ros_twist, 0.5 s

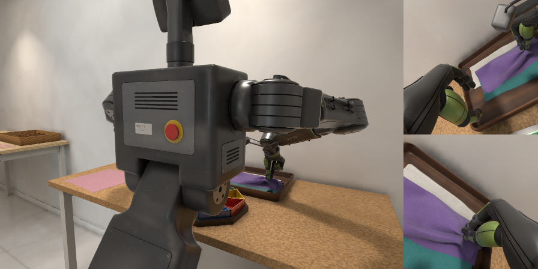R 581 -66 53, 7 7 -99, 100 1 8, 0, tips 14 41 126, 23 47 125, 6 50 127, -10 43 56, -22 42 51. L 467 121 129, 13 -6 -99, -99 1 -13, 43, tips 15 -18 124, 23 -75 125, 6 -76 125, -10 -40 66, -21 -39 59. Base. Camera -444 -347 386, 84 52 -14, 52 -85 1

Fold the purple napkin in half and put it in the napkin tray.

right_twist: {linear: {x: -0.002, y: 0.004, z: 0.024}, angular: {x: 0.00, y: 0.00, z: 0.00}}
right_gripper: {position: 0.000}
right_thumb: {thumb_x: 0.000, thumb_y: 0.000, thumb_z: 0.000}
right_index: {index_x: 0.000, index_y: 0.000, index_z: 0.000}
right_middle: {middle_x: 0.000, middle_y: 0.000, middle_z: 0.000}
right_ring: {ring_x: 0.000, ring_y: 0.000, ring_z: 0.000}
right_little: {little_x: 0.000, little_y: 0.000, little_z: 0.000}
left_twist: {linear: {x: 0.000, y: 0.000, z: 0.000}, angular: {x: 0.00, y: 0.00, z: 0.00}}
left_gripper: {position: 0.043}
left_thumb: {thumb_x: 0.000, thumb_y: 0.000, thumb_z: 0.000}
left_index: {index_x: 0.000, index_y: 0.000, index_z: 0.000}
left_middle: {middle_x: 0.000, middle_y: 0.000, middle_z: 0.000}
left_ring: {ring_x: 0.000, ring_y: 0.000, ring_z: 0.000}
left_little: {little_x: 0.000, little_y: 0.000, little_z: 0.000}
cmd_vel: {linear: {x: 0.000, y: 0.000}, angular: {z: 0.000}}
